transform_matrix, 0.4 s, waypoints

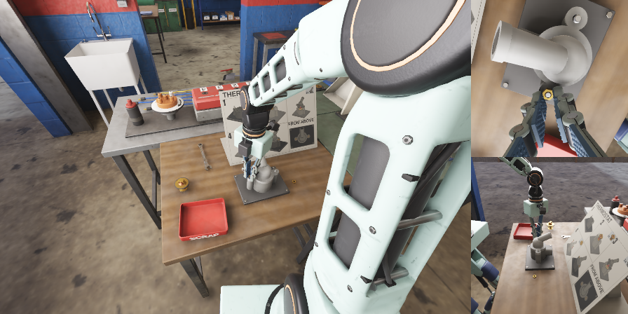R 419 75 958, 0 0 -100, -63 -77 0, 12. Base. Camera 1 134 1459, 71 -1 -71, -2 -100 0
matrix: 0.775 -0.632 0.004 0.419 -0.632 -0.775 -0.002 0.075 0.004 -0.001 -1.000 0.958; gripper: 0.012
base: 0.000 0.000 0.000

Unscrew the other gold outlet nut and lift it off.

matrix: 0.971 -0.238 0.000 0.417 -0.238 -0.971 0.000 0.073 -0.001 0.000 -1.000 0.958; gripper: 0.027
